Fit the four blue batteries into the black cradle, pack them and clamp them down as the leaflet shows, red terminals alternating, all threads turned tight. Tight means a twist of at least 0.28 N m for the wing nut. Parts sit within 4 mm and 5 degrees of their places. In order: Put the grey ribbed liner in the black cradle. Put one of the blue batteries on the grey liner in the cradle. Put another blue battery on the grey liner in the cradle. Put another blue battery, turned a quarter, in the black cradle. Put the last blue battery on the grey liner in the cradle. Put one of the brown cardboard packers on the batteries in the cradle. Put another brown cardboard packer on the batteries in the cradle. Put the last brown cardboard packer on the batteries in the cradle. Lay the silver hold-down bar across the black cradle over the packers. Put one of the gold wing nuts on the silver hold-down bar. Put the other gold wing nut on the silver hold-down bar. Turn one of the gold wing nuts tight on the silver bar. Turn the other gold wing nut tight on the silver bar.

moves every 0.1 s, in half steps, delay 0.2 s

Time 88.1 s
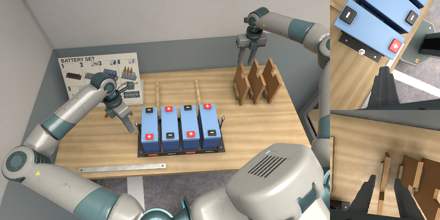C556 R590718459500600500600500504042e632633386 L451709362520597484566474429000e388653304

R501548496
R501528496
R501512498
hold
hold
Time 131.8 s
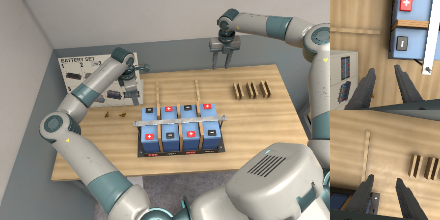C556 R556707446500600500600500504049e616623387 L446716407501600500527499404043e406653332

L428618530501492503500
L434622526
L440620526502494501500e517560512
L445614523502494501503e521554518
L458594517
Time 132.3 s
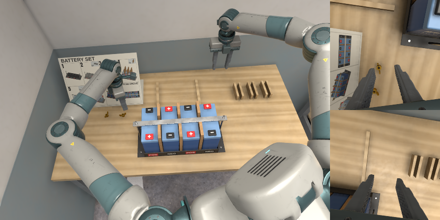C556 R556707446500600500600500504049e616623387 L430740414501600499532499405043e407665332

L473570512
L489540507
hold
hold
hold
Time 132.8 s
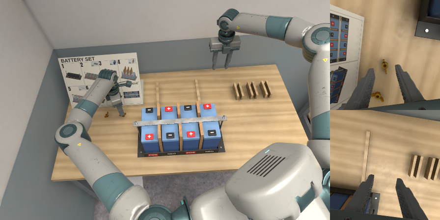C556 R556707446500600500600500504049e616623387 L424754417500600499534499406046e409672333

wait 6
L503496497
hold
hold
hold
L501510498500498500500
L499524497
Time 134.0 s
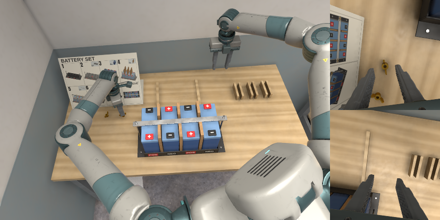C556 R556707446500600500600500504049e616623387 L424754417500600500534500406046e409672333

L499540497500496500500
L499548497500498500487
L501546496
L501538496
L501522498
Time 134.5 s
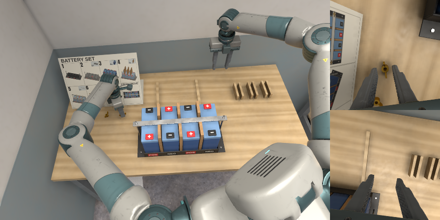C556 R556707446500600500600500504049e616623387 L424762416501600499535499406033e410676334

hold
hold
hold
L503498499502500501466
hold
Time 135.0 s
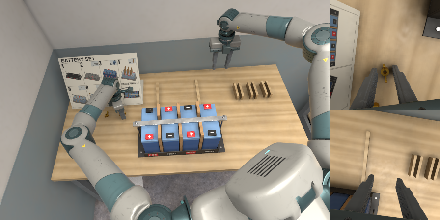C556 R556707446500600500600500504049e616623387 L424765416500600500535499406033e411678334

hold
hold
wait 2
L501476496
L503454497
L510418497500502500500e494458504
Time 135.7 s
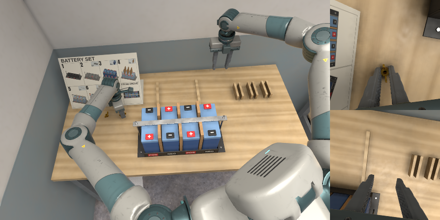C556 R556707446500600500600500504049e616623387 L424764416500600500535500406017e411678333

L520394492e492446504
L534376488500508500500e492436506
L548372485498510499500
L557372482498514499500
L563372482498514499500
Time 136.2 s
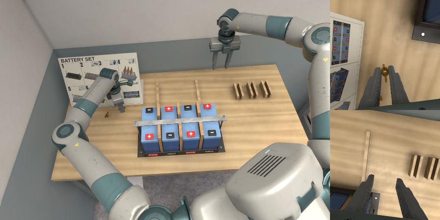C556 R556707446500600500600500504049e616623387 L428744415500600501532501405017e407666332

L569374479498516499500
L576380477498516499500
L589394474500520500500e520448522
L603414470499524502500e527456526
L620438465500528500500e533466533
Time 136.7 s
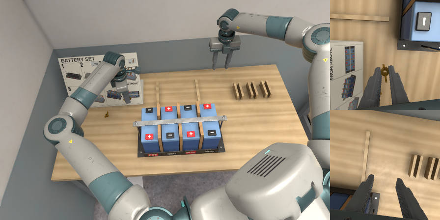C556 R556707446500600500600500504049e616623387 L443719411500600501521500402017e408655333

L629458464498530499500
L634472462498530499500
L636482460498532499500
L636488460500532500500
L638494461501532498500e560494548
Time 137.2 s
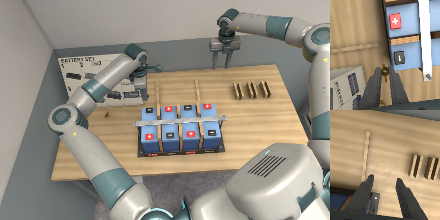C556 R556707446500600500600500504049e616623387 L469710405499600500500500400017e415650339

L638496461499532497500
L638498461499532497500
L636498460498530499500
L636498460500530500500
L636498460500532500500
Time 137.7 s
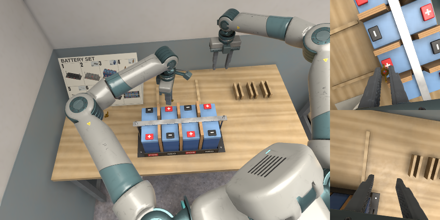C556 R556707446500600500600500504049e616623387 L498709397500600500477500403017e428649349

L636498460501532498500e592494547
L636498460501532498500e597494544
L636498460501532498500
L636498460500532500500
L636500460500532500500
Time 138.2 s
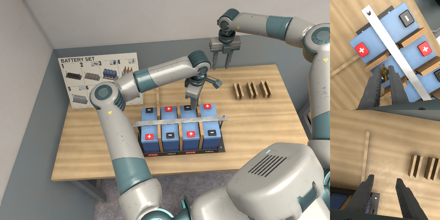C556 R556707446500600500600500504049e616623387 L526709389500600500456500410017e447647359

L629504462500530500500
L615510466501526498500
L583520474501518498500
L548530485501510498500
L518526491
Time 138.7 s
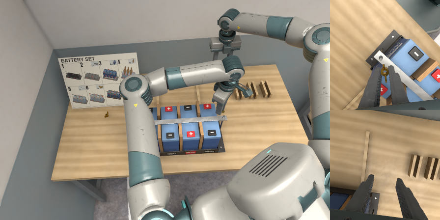C556 R556707446500600500600500504049e616623387 L552711383499600500439499421017e469648365

hold
hold
hold
hold
hold
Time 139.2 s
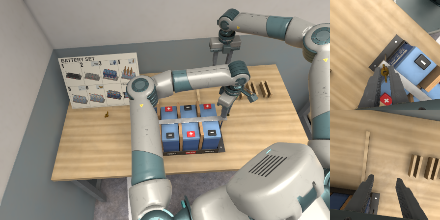C556 R556707446500600500600500504049e616623387 L554714382500600500437500422017e471651366

hold
L496498499
hold
L496498499
hold
hold
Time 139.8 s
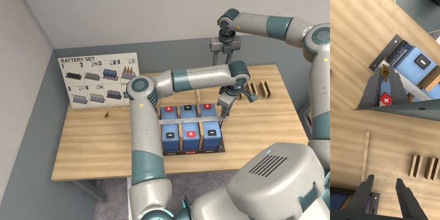C556 R556707446500600500600500504049e616623387 L554715382500600500437500422017e471651366

L497500497
L497502497
L495504496
L497506497499500497500
L497508497
L497510497
L499512497500500500500
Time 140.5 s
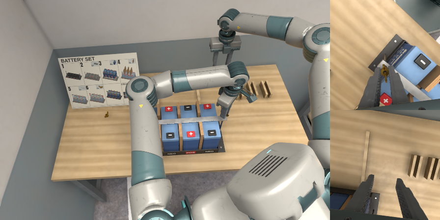C556 R556707446500600500600500504049e616623387 L554716382500600500437500422017e470652366

L499514497
L499514497
L499512497
L499508497
L499504497
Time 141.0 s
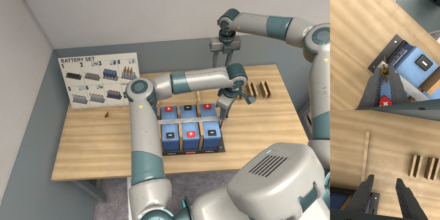C556 R556707446500600500600500504049e616623387 L553719382500600499437500422017e470654366

hold
hold
R498498482500494500500 L499500497500500500536
R498498468500488500500
R498496468 L499496497
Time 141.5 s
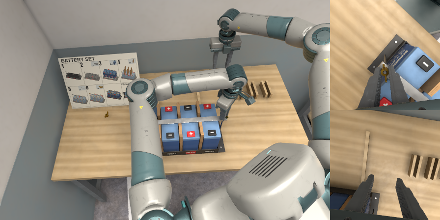C556 R556707445500600500600500505049e616623387 L553719382500600499437500422030e470654366

L499490497
L499472497e496482499
L494452498e494468498
L480424504500494500500e483452494
L458410507500486500500
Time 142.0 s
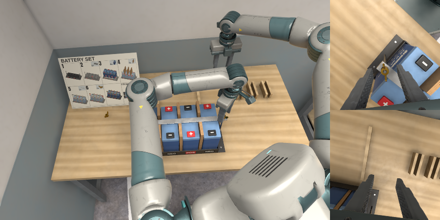C556 R556707442500600500600500510049e619622386 L553716382500600499437500422053e470652366

L423428516500472500500
R497496490500498500500 L391458522500462500500
R496498463500486500500 L373486526500454500500
R495500428500474500500 L364500527500452500500
R496498401500462500500 L364506527499452502500e391504460
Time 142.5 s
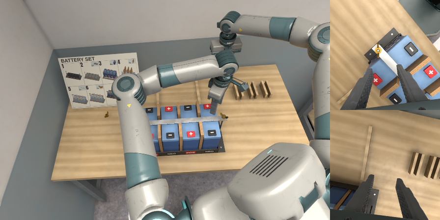C556 R556707440500600500599500512049e620621386 L537704386501600500454500411053e456645362

R497496387500458500500 L364508527499452502500
R496496382500456500500e538478481 L364508527499452502500
R495498380500456500500e533480484 L363508529499450502497
R495500380498454499500e529480484 L362508531500450500497
R495500380498454499497 L362508531500450500500
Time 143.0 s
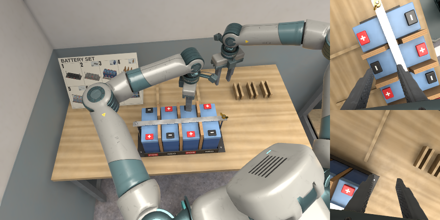C556 R555707418500600501592500540049e629616381 L509706392501600500487500401049e434646353

R497498380498454499500 L363508529499452502500
R494498382498456499500 L363508529501452503500
R495498386497458501500 L365508530501452503500
R496498395497460501500e504490493 L365510530501452503500
R498500415498468499500 L365512530500452500500
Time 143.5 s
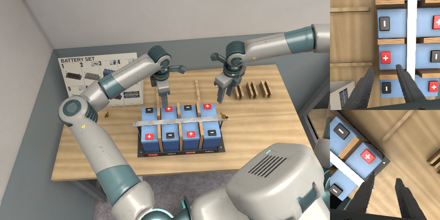C556 R554707394500600501574499567046e634613378 L481708399501600500523500403050e418648342

R499500436498476499500 L365514530500450500500e454506457
R499500461498486499500 L365518530502450501500
R500498481 L365522530501452503500
L368534528501452503500
L372548528499454502497
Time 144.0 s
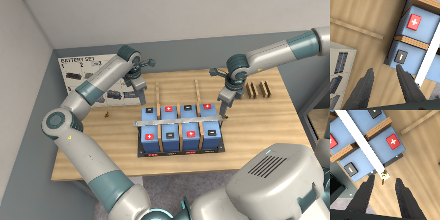C556 R554707382500600501562500578046e634611377 L452711405501600500555499417050e408650333

L379566526499456502500
L388580525501460503500
L393592522501462503500e496542494
L397598522501462503500
L400600520502464501500
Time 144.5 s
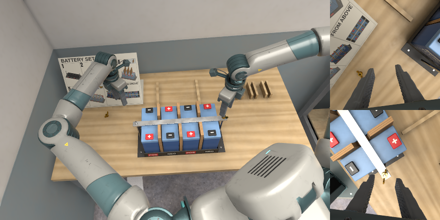C556 R554707382500600500562500578046e634611377 L427726411501600499578499438047e404658329

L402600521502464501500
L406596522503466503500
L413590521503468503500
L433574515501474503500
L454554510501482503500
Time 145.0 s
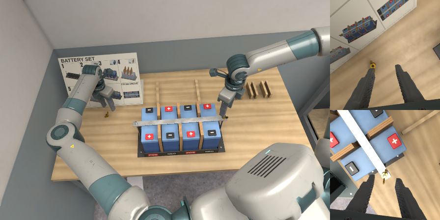C556 R554707382500600500562500578046e634611377 L406746416501600499592499460047e406668331

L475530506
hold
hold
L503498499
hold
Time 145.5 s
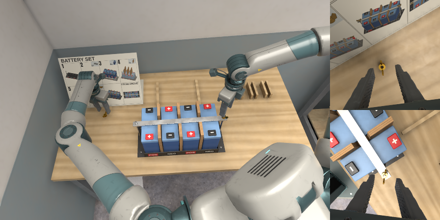C556 R554707382500600500562500578046e634611378 L400754417500600500595500467047e409672333

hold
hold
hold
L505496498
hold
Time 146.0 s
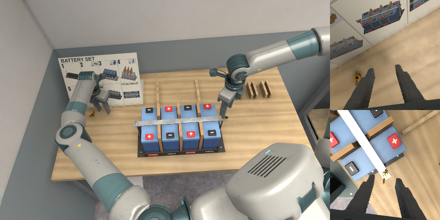C556 R554707382500600500562500578046e634611378 L400754417500600500594500467047e409672333

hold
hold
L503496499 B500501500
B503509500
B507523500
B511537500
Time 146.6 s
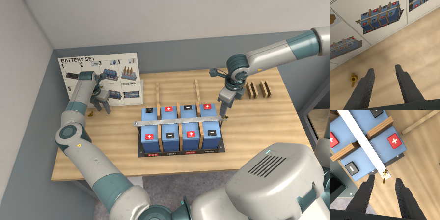C556 R553707382500600500562500578046e632611378 L400754417500600500594500467047e408672333

B513543501
R491498497 B513541501
B509531500
B504515500
hold
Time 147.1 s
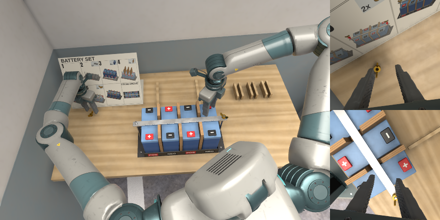C556 R531707384501600500562500579046e611611379 L378755419500600500595500468047e386672335

hold
hold
hold
hold
hold
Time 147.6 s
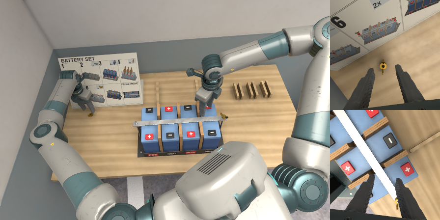C556 R532707383500600500562500578046e611611379 L378753419499600500594501467047e386672335

hold
hold
hold
hold
hold
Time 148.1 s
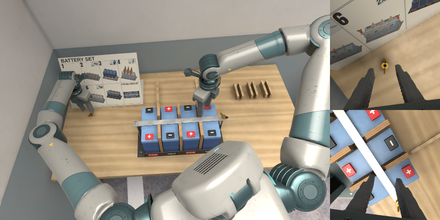C556 R530707383500600500562500579046e610611379 L377753419500600500595500467047e386672335

R518498498 L501506498500512500500
R537498496 L501518498500524500497
R561498494 L501532496500534500500
R580498494 L501542496500536500489
R589498493 L501548496500526500500
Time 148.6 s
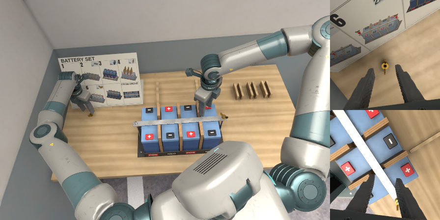C556 R534707383500600500562500579046e615611378 L377756419500600500592500460044e387674335

R591500493e586516464 L501546498
R577500493 L503532499
R558498492
R534498495
hold
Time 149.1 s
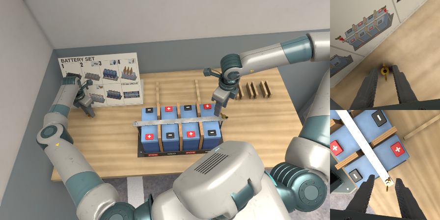C556 R551707382500600500562500579046e632614371 L377765419500600499585499447033e389678336

hold
hold
L501498496500500500466
hold
hold
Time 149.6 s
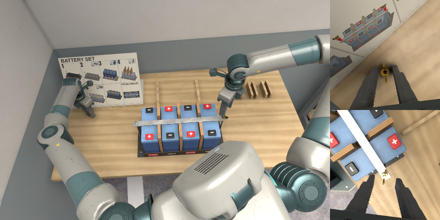C556 R553707382500600500562500579046e634615370 L377765419500600500585500447033e389678336

hold
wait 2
L503478499
L505454498502502501500
L516422491502506501500
L532402479500514500500
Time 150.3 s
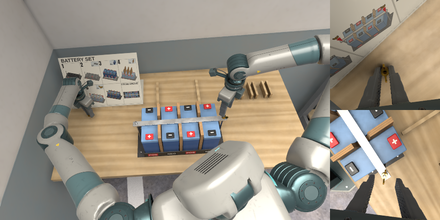C556 R553707382500600500562500579046e634615370 L377763419500600500585500447017e388677336

L558398467498522499500e464444471
L579402455498532499500
L595412446498538499500
R503500499 L602418442498540499500
R503512497500502500500 L608422440498542499500
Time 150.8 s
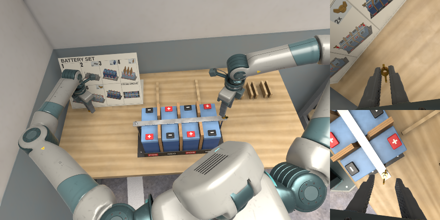C556 R553707382500600500562500579046e634615370 L389743413499600501575501434017e379666328

R503528497 L608422440499542497500
R503546497 L609422440497542497500
R503556499500500500489 L609422440497542497500
R501554498e489526519 L607424442496542499500e504464506
R501544498e490520516 L607424442498542499500
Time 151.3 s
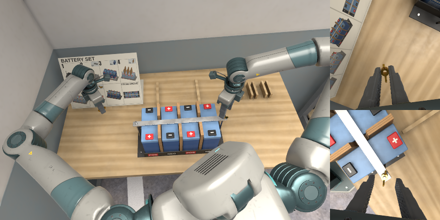C556 R554713382500600500563500578046e634619372 L411727401499600501552501415017e375660323

R501526498 L608422440498542499500
L609426440498544499500
L612440439498544499500
R501500498502500501464 L614458438498546499500
L612482439498544499500
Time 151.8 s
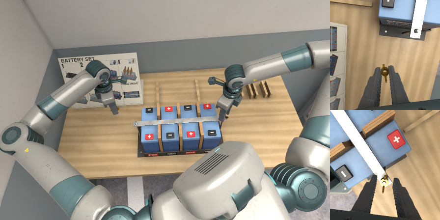C556 R554719382500600500562500578035e633621374 L433712389499600501524501403017e377652325

L604500445499542497500
L578520457499530497500e526508530
L550528473499520497500
L524524485
hold
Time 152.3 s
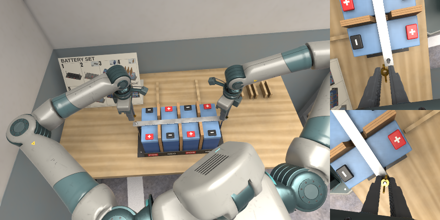C556 R554719382500600500562500578017e633621374 L451713379499600500498500400017e382652331

hold
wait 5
L500500500
hold
hold
hold
